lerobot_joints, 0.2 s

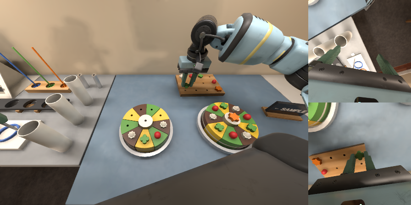R joints 127 50 -85 100 -86 97 -115, 532 -272 70, 0 1 -100, 24 97 1, 27. L joints 150 67 -85 123 117 -109 96, 380 308 194, -1 0 -100, -58 81 0, 110. Torso joints 322. Base. Head -16 50. Camera 215 -22 378, 62 -18 -77, -28 -96 0
{"right_j1.pos": 127.1, "right_j2.pos": 50.2, "right_j3.pos": -85.2, "right_j4.pos": 100.2, "right_j5.pos": -85.7, "right_j6.pos": 97.1, "right_j7.pos": -115.4, "right_grip.pos": 24, "left_j1.pos": 150.4, "left_j2.pos": 66.8, "left_j3.pos": -85.3, "left_j4.pos": 122.6, "left_j5.pos": 117.0, "left_j6.pos": -108.7, "left_j7.pos": 96.5, "left_grip.pos": 100, "t1.pos": 322.1, "forward.pos": 0.0, "left.pos": 0.0, "turn_left.pos": 0.0, "pan.pos": -16.1, "tilt.pos": 49.9}

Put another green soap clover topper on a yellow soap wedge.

{"right_j1.pos": 130.5, "right_j2.pos": 47.3, "right_j3.pos": -82.7, "right_j4.pos": 104.6, "right_j5.pos": -81.6, "right_j6.pos": 101.3, "right_j7.pos": -106.9, "right_grip.pos": 20, "left_j1.pos": 150.4, "left_j2.pos": 66.8, "left_j3.pos": -85.3, "left_j4.pos": 122.5, "left_j5.pos": 117.0, "left_j6.pos": -108.7, "left_j7.pos": 96.4, "left_grip.pos": 100, "t1.pos": 322.1, "forward.pos": 0.0, "left.pos": 0.0, "turn_left.pos": 0.0, "pan.pos": -16.1, "tilt.pos": 49.9}
